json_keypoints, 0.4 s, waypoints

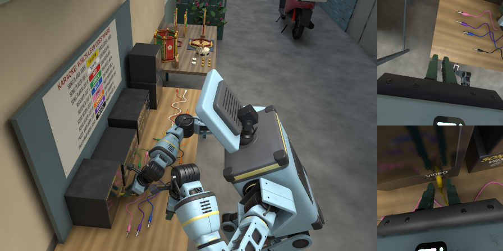R 648 64 828, 65 1 -76, 1 -100 -1, 26. L 406 326 1058, 23 0 -97, 1 -100 0, 12. Base. Camera 312 960 1934, 5 -80 -60, -99 -10 4
{"right": {"points": [570.2, 62.0, 918.7, 647.9, 86.6, 827.7, 648.5, 40.7, 827.4]}, "left": {"points": [377.7, 326.2, 1174.5, 405.9, 310.5, 1057.8, 405.7, 342.0, 1057.8]}, "base": [0.0, 0.0, 0.000]}

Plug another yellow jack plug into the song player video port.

{"right": {"points": [541.2, 6.2, 951.7, 618.7, 32.3, 860.3, 619.4, -17.6, 860.3]}, "left": {"points": [377.4, 325.8, 1174.6, 405.7, 310.1, 1058.0, 405.5, 341.6, 1057.9]}, "base": [0.0, -0.1, 0.000]}
